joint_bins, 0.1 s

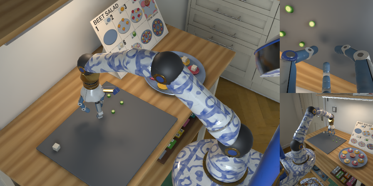R joints -15 40 -11 80 8 61 -90, 594 76 72, -1 0 -100, -5 100 0, 44, tips 0 -30 146, 26 14 146, -26 15 147. Torso joints 520. Base. Camera -30 672 1127, 38 -55 -75, -82 -57 0

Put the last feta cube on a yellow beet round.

122 134 129 117 128 132 136 79 128 128 128 128 128 128 128 128 128 129 128 128 128
